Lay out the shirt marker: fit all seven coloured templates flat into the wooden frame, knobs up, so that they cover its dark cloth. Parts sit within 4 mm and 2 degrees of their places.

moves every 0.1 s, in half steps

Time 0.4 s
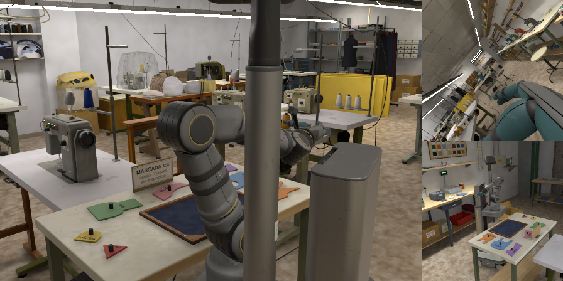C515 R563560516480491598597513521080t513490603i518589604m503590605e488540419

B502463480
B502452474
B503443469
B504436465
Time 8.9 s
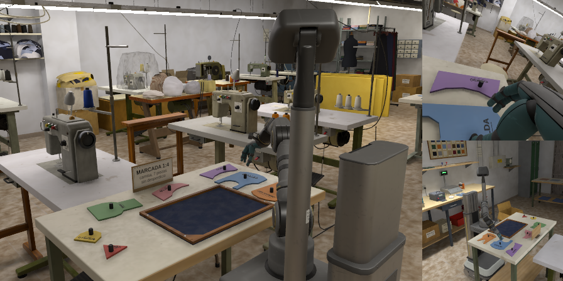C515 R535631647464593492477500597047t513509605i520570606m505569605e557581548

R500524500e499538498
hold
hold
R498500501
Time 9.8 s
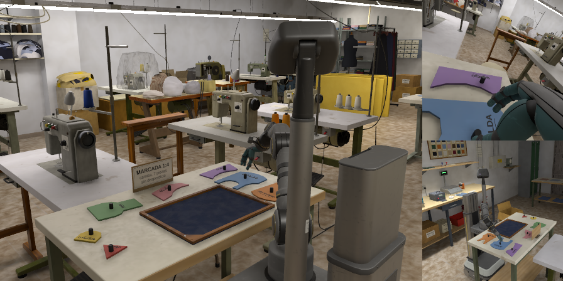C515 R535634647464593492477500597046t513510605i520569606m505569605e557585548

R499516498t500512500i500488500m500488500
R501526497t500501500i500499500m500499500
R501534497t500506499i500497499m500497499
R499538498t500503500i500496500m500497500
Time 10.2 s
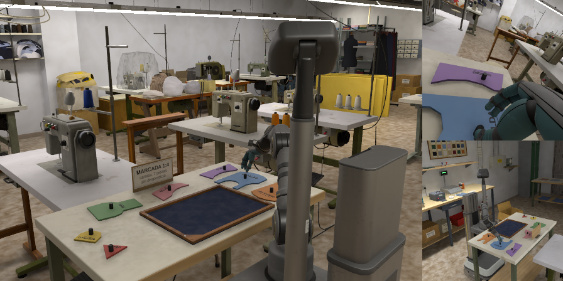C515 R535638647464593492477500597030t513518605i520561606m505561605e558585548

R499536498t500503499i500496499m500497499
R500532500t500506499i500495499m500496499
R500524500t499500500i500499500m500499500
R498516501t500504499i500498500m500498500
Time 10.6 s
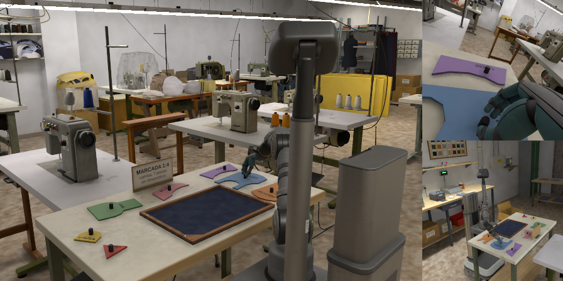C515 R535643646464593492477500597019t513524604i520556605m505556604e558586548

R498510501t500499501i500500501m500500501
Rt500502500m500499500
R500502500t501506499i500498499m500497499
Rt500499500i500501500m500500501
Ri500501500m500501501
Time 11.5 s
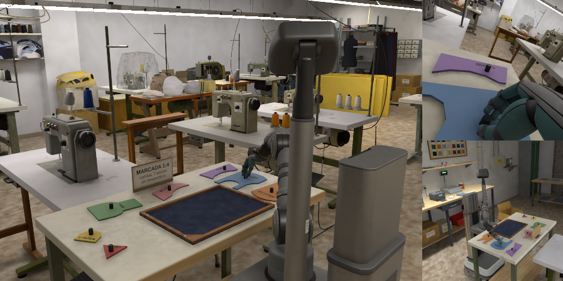C515 R535644646464593492477500597015t513526604i519552604m504554605e558586549

Rt501507499i499494498
Rt500509498
Rt500510498i499495499
Rt500510498
Rt500510497
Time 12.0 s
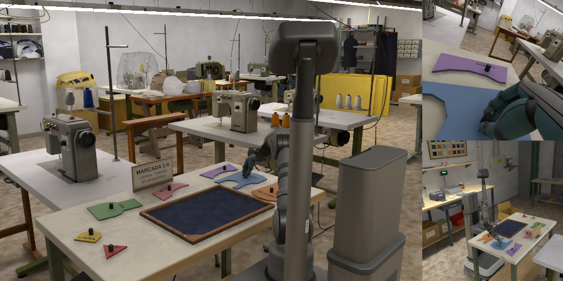C515 R535645646464593492477500597008t512530604i518551604m504549603e558586549

Rt500511497m500498499
hold
hold
R500494500499500498500
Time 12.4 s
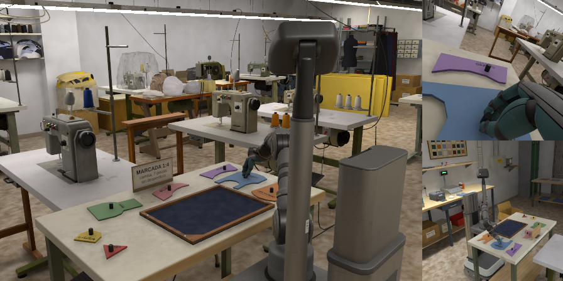C515 R535645646464593492477500597007t512530605i518551604m504550603e558586549

R498484501500500496500
R498470501501500493500
R497458499501500493500
R500452500501500493500
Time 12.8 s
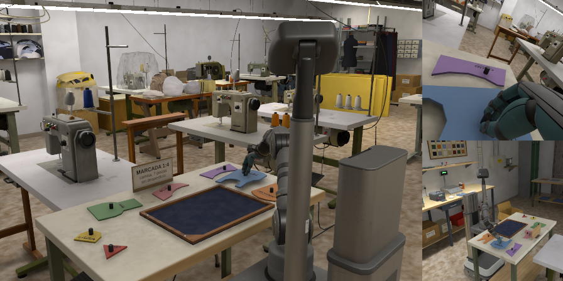C515 R535641646467594492477500597007t511531604i518551604m504550603e557585548

R498454501502500495500
R500464500
R500476500
hold
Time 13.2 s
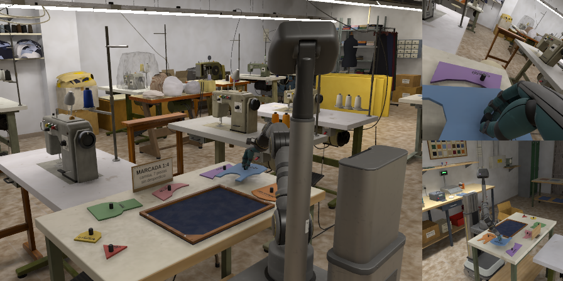C515 R535634646469595493477500597007t511531604i518551604m504550603e556584547

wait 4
R499498498
hold
R499498498
hold
hold
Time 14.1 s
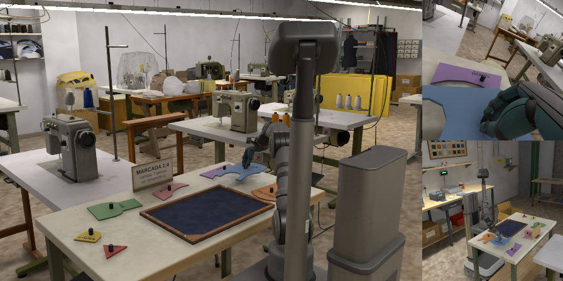C515 R535634646469595493477500597007t511531604i518551604m504550603e556584547

R495496489500508500500
R493494477500518500500
R486494460500530500500
R482496447498540501500
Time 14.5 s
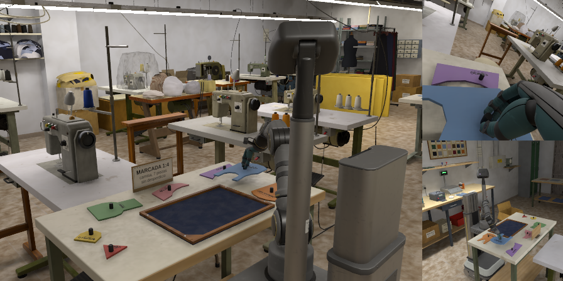C515 R533633642469595497489500599007t511531604i518551604m504550603e554580542

R477498434499550503500
R475498426500556504500
R473498425500560506500
R472500423499560507500
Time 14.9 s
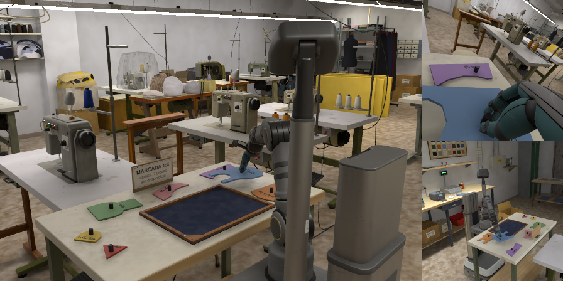C515 R529633630467594508523500597007t511531604i518551604m504550603e549571526

R472500423499560507500
R472500423500560506500
R470500424502560504500
R471500425501560502500
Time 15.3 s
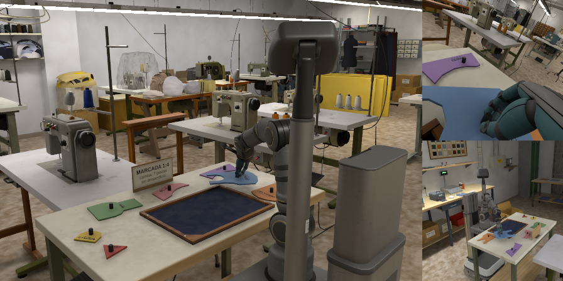C515 R523633616468593520556502583007t511531604i518551604m504550603e549567513

R471498425500562500500
R471498425499562498500
R471498425501562497500
R471498425501562497500
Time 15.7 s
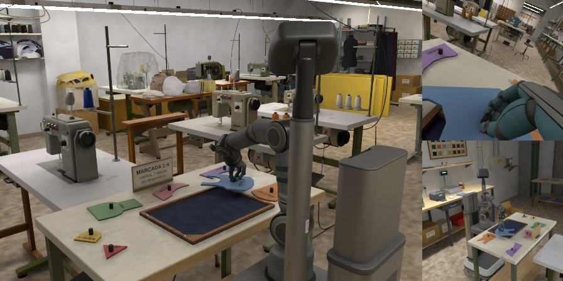C515 R519633603477592531582501557007t511531604i518551604m504550603e550566509

R471498425499562498500
R472498427499560498500
R472500434497556499500
R475506439499550498500
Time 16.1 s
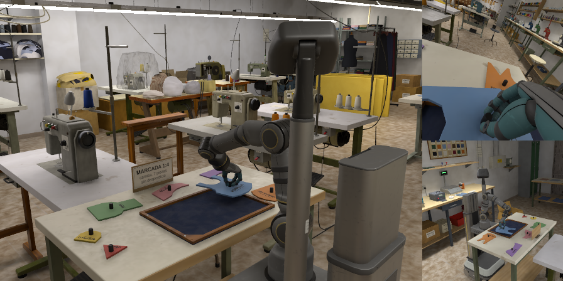C515 R514633591489592537597501526007t511531604i518551604m504550603e546567509

R480520452497540499500
R485534463499532498500
R491538478
R495532489498510501500
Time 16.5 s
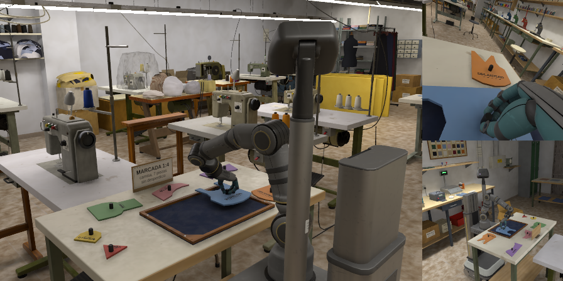C515 R512639585497592538600500508007t511531604i518551604m504550603e540568511

R499518498
hold
hold
R500500500
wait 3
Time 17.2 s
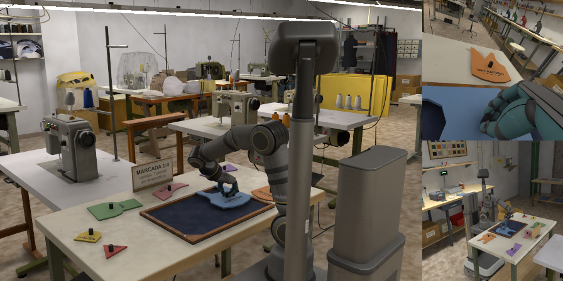C515 R512641584496593538600501507007t511531604i518551604m504550603e539569512

R503500501500502500500
hold
hold
R501502502
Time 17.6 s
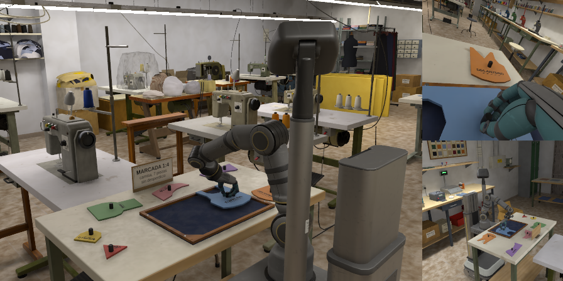C515 R512641584497593538600501506007t511531604i518551604m504550603e539569512

R501504502
R501506502
R501506502
R500508500
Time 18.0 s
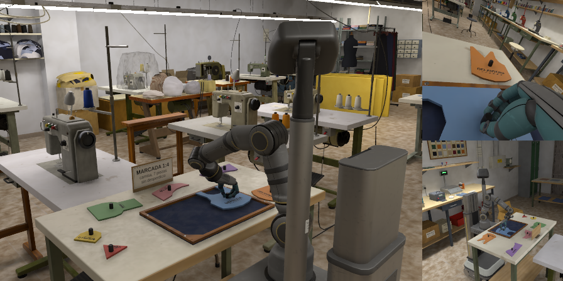C515 R512642585497593538600501506007t511531604i518551604m504550603e539569512

R500510500
R500508500
R501506502
hold
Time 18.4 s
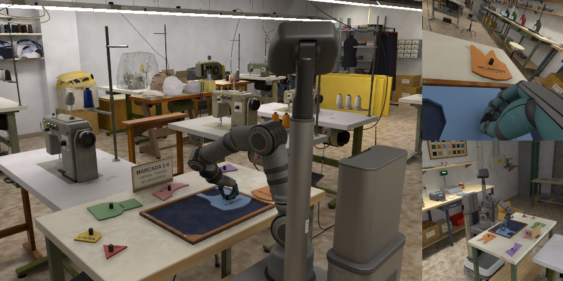C515 R512643585497593538600501506007t511531604i518551604m504550603e538569512

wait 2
R500502500t501505498i500497499m500498499
Rt500499500i500499500m500499500
Ri500501500m500501500
R501498502t500499500i500502500m500502500
R502482504t500498500i500503500m500503500
R509464505499496498500t500497500i500503500m500504500
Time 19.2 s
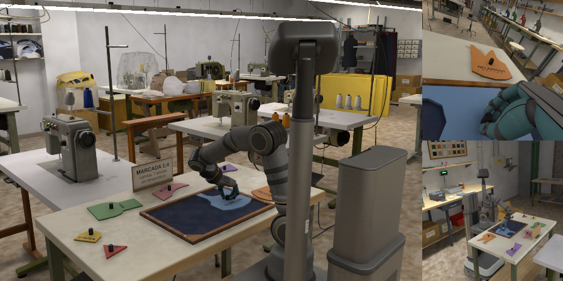C515 R512643585497593538600501507011t511528605i518553605m504552603e538569512

R532450515499484498500t501488499i500509500m500510501
R559452527499468498500t501487500i501511501m501512502
R589466543497452499500t502489500
R610482550495442498500i501503500m501504501
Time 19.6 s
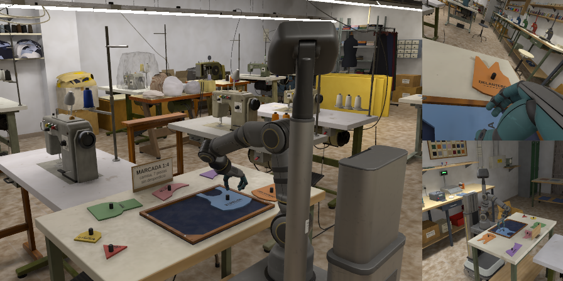C515 R520635588492593536597500522034t512517604i519564605m505563605e548567508

R620496554494436496500i501500500
R620504554497436497500
R613512553499438498500
R604518547502444499500
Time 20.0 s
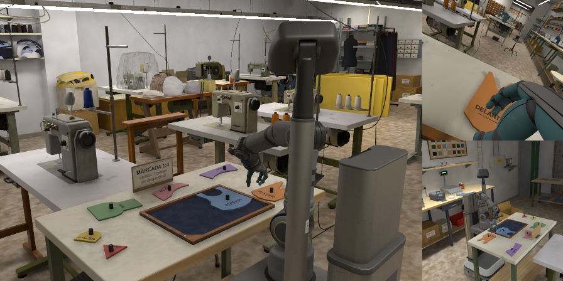C515 R541635597480594528582500557036t513515605i520564605m505564605e563566501

R589518541502452499500
R573516535500462500500
R554508525500470500500
R539504521500478500500
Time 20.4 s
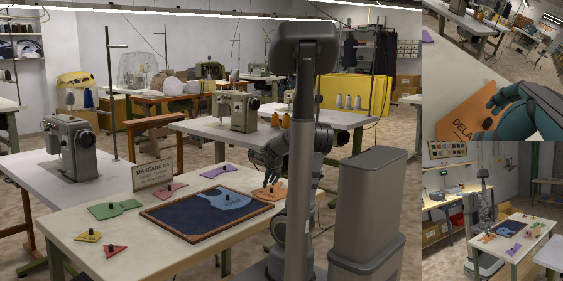C515 R555638603474594522564500576036t513515605i520564605m505563605e567567500

R522500510
R509500507
hold
hold
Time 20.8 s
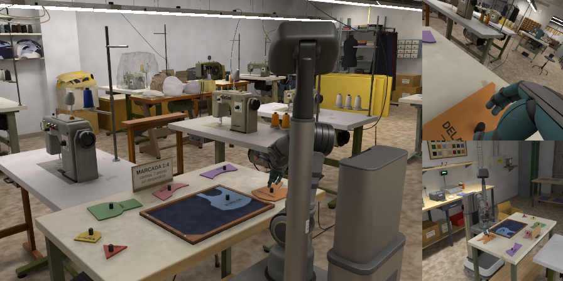C515 R557638604473594521560500580036t513515605i520564605m505563605e568567500

hold
R498510501t500503500i500497500m500497500
R498518501t500506500i500495500m500495500
R498528501i500495500
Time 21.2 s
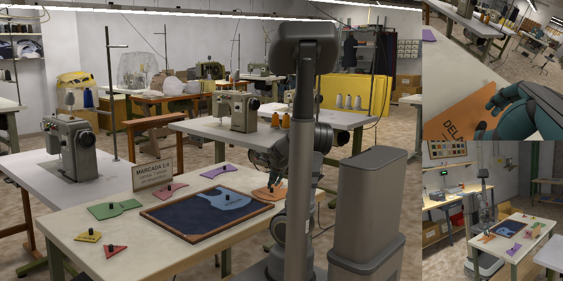C515 R557640605473594521560500580030t513518605i520561605m505560605e567567501

R500530500t500505500i500495500m500495500
R500524500t500501500i500499500m500499500
R501516502t500505499i500497499m500498499
Rt500502500i500498500m500498500
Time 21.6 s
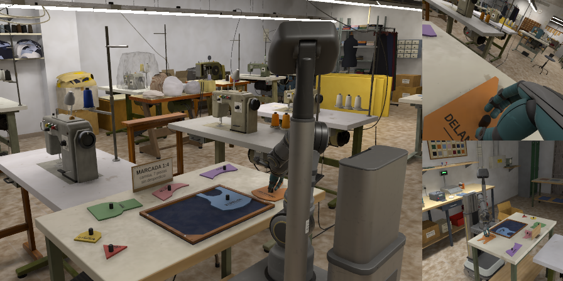C515 R557644605473594521560500580022t513522604i520557605m505557605e565566502

Rt500503500i500498500
R498500501t500506499i500497500m500497500
Rt499500500i500499500m500499500
Rt500499500
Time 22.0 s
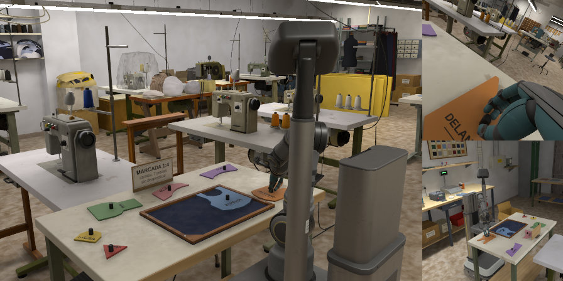C515 R557644605473594521560500580018t513525604i520555605m505555605e565566503

Ri500501500m500501500
Rt500504500i498497500m499497500
Rt500506500i498494498m499494497
hold
Rt501507499i499494498m499494497
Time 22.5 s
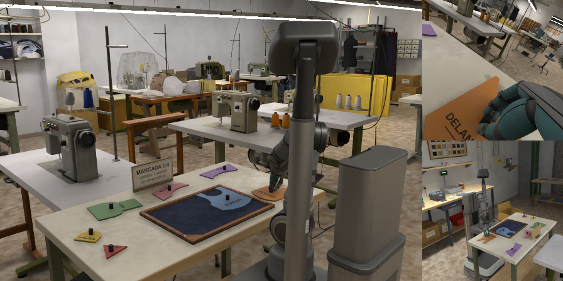C515 R557644605473594521560500580011t513527604i518551604m504551604e565566503

Rt501509499i500494498m500495498
Rt501510498m500495498
Rm500495498
Rt500511497m500494497
Rm500495497
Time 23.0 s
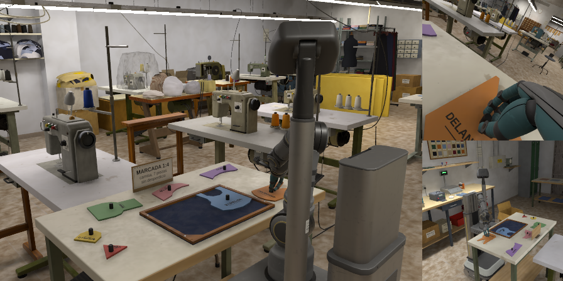C515 R557644605473594521560500580007t513529605i519550604m503548602e565566503

hold
hold
R498494501499500498500
R498486501498500496500
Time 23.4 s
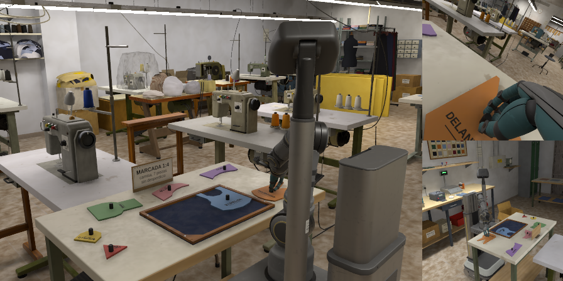C515 R557644604473594520560500580007t513529605i519550604m503547601e565566503

R499470503498500494500e518502492
R499460503495500493500
R499454503495500493500
R498456501496500495500
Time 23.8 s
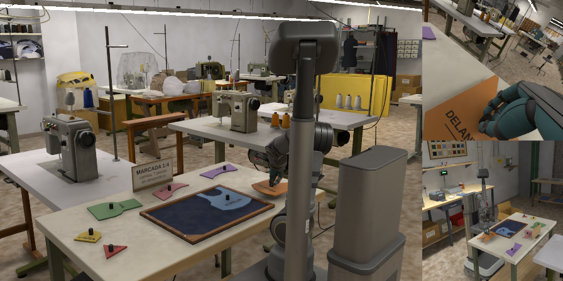C515 R557638605476595518560500580006t513530605i519551604m503547601e568567501

R498466501
R498476501499500498500
hold
hold
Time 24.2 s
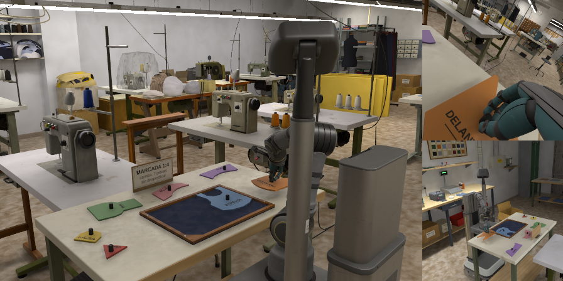C515 R557633605478596518560500580006t513530605i519551604m503547601e569567500

hold
R485496495500490500500
R467494488500480500500
R438492476500466500500
R417496467499456498500
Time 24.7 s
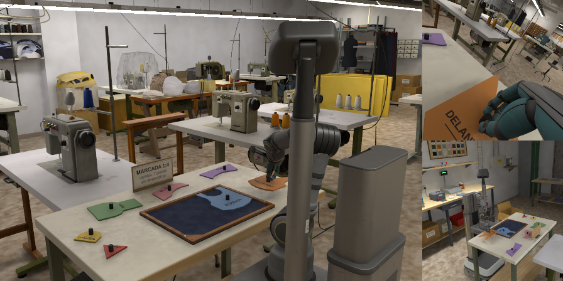C515 R552633603476596515552499585006t513530605i519551604m503547601e572568499

R398498458497446499500
R387500452497440499500e544516501
R377500445497436499500e544516508
R373500440499436498500e537514517
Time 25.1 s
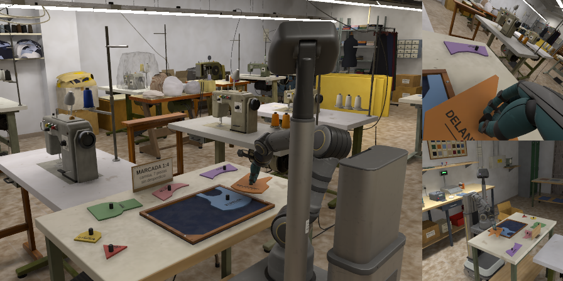C515 R533633594474596506520500598006t513530605i519551604m503547601e579570498

R372498432499436498500e529512523
R374498427500436500500e525510529
R375498420498436501500e519508535
R378500415498436501500e512506540
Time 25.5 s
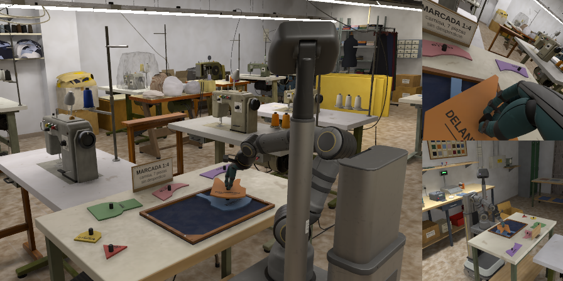C515 R511632581475597495482500598006t513530605i519551604m503547601e583572502

R382500409498436501500e506506545
R387500406501434502500e499506550
R393498404501434502500e492504553
R397498404499436503500e484504556
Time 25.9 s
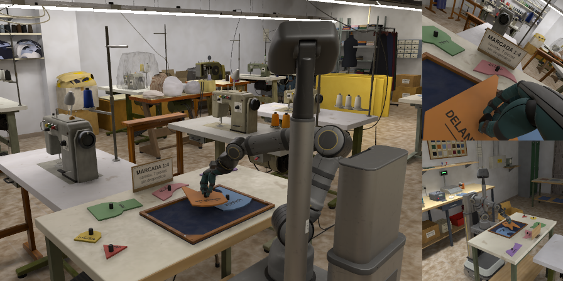C515 R491633565479597486445500584006t513530605i519551604m503547601e583572510

R408500409498442501500e476502556
R420504418498446501500
R439518437498456501500
R455532454498468501500
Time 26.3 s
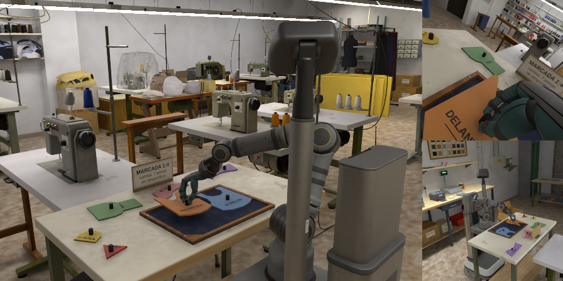C515 R476633550485597479421500561006t513530605i519551604m503547601e578573520

R474538474498482501500
R488534486
R497520497
hold
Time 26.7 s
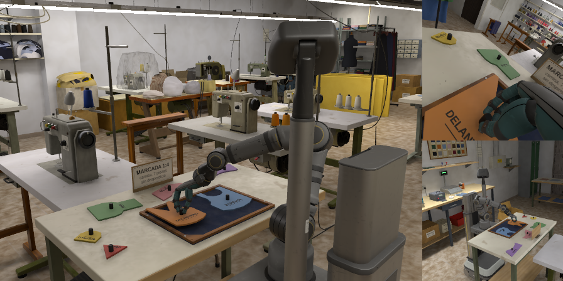C515 R473640546486596478416500554006t513530605i519551604m503547601e575572522

hold
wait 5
R499500503
hold
hold
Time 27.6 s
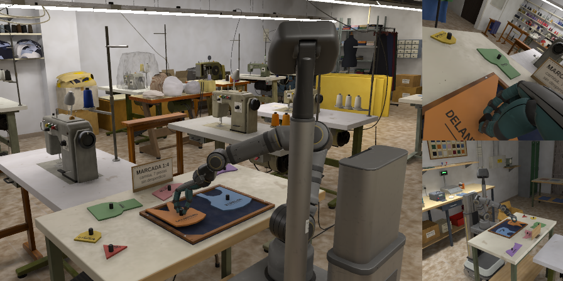C515 R473640546486596478416500554006t513530605i519551604m503547601e574572522

hold
R499498503502498499500
R499498503504498500500
R500500504
R499502503504500498500
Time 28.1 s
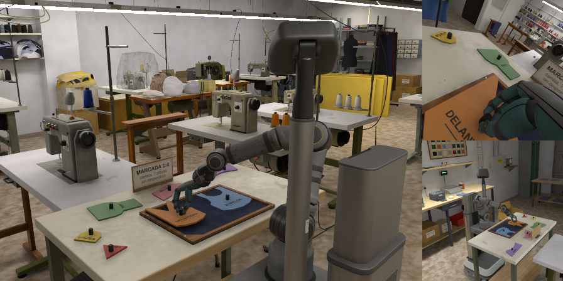C515 R473640547486597479416499554006t513530605i519551604m503547601e574572522

hold
R500504500
R501506502
R501508502
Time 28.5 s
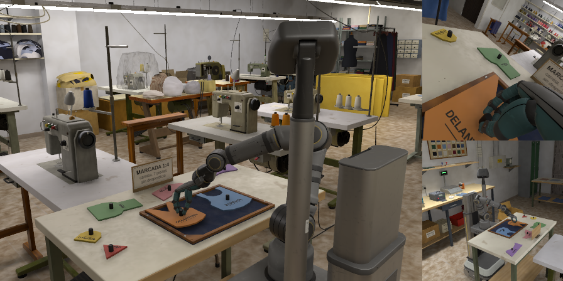C515 R473641547487597480416500554006t513530605i519551604m503547601e573571521

R501510502
R500510500
R500510500
R498506501
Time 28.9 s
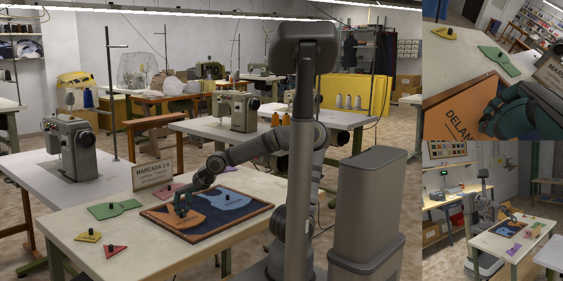C515 R473643547487597480416500554006t513530605i519551604m503547601e573571521

R499504503
hold
R501500502
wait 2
Rt500508498i499496499m500497499
R501502502t500503499i500499499m500499499
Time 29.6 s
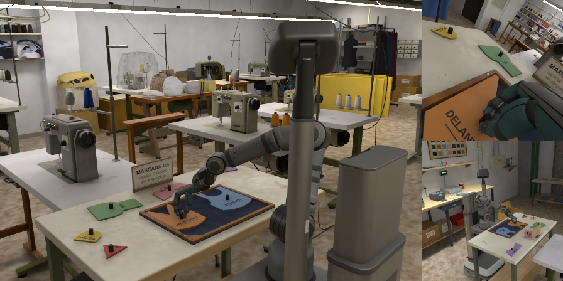C515 R473643547487597480416500554006t513530605i519551604m503546601e573571521

Rt500499500i500501500m500501500
R500498500t500498500i500501500m500502500
R497480499t500498500i500501500m500503501
R492460492498504501500t500497500i500502500m500503501
R473448472497516503500t500493499i500506500m500507501
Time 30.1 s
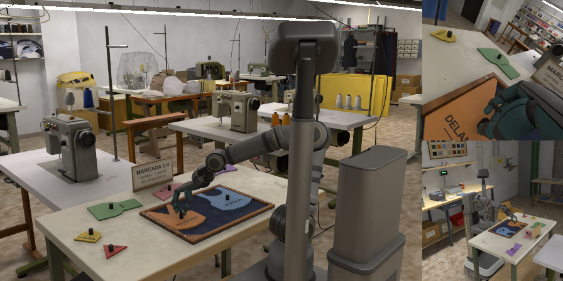C515 R472639546486597480416500555012t513527605i519553604m503549601e573571521

R452454448495530504500t500487500i500513501m500515503
R427470420490544508500i501511501m501514503e441472431
R414488404486552512500t500492500i501507501m502509503e428476432
R406498394486556514500i501501500e418484439
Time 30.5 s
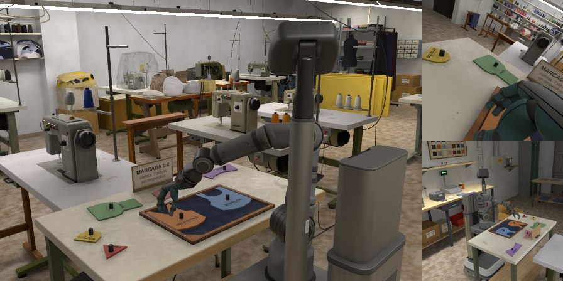C515 R460634532476595480433499575036t513515605i520565605m504563605e565567510

R403502393488558514500
R403502391492558508500i500499500
R403504391496558506500
R409510397499554503500m500501500
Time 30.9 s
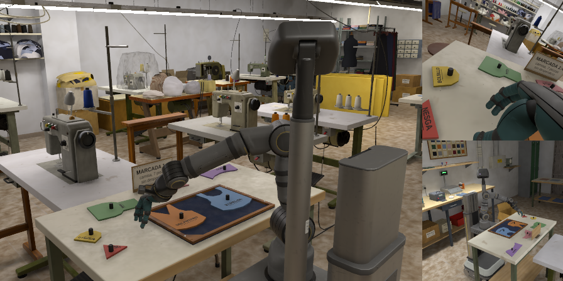C515 R442635513466593487463500593036t512515605i520564605m505563605e547566501

R417516405499550503500
R430518421499544503500
R442516433499536503500
R456510451498526501500
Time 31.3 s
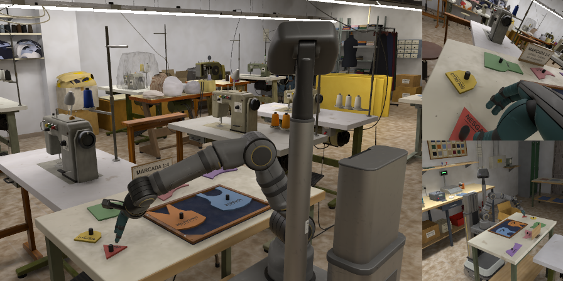C515 R429638500463593496488500599037t512514605i520564605m505564605e528573492

R468504466498518501500
R482500484500510500500
hold
hold
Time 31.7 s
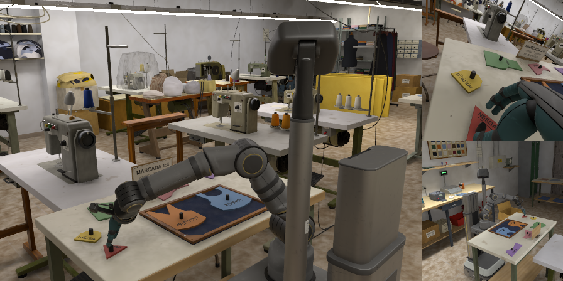C515 R426638496463593498495500600037t512514605i520564605m505564605e522577489

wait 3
R501508502t500506500i500495500m500495500
R501518502498500501500
R501526502i500495500m500495500
R501526502t500505500i500495500m500495500
